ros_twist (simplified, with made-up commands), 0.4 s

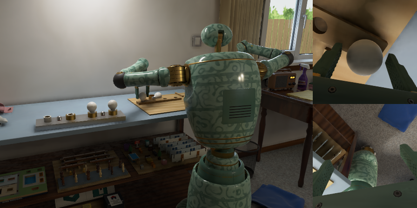R 459 -369 171, 0 1 -100, -33 -94 -1, 110. L 511 330 60, 0 -1 -100, -39 92 -1, 72. Base. Camera -1203 734 522, 92 -27 -28, -28 -96 1

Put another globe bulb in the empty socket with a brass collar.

right_twist: {linear: {x: 0.000, y: 0.000, z: 0.000}, angular: {x: 0.00, y: 0.00, z: 0.00}}
right_gripper: {position: 0.110}
left_twist: {linear: {x: -0.001, y: 0.001, z: 0.000}, angular: {x: 0.00, y: 0.00, z: 0.00}}
left_gripper: {position: 0.028}
cmd_vel: {linear: {x: 0.000, y: 0.000}, angular: {z: 0.000}}
